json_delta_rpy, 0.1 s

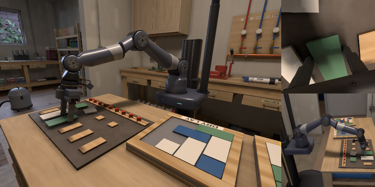R 742 -167 31, 21 0 -98, 2 100 1, 61. Base. Camera 968 419 290, -75 -61 -27, -63 77 2

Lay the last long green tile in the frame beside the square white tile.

{"arm": {"grip": 0.19}}
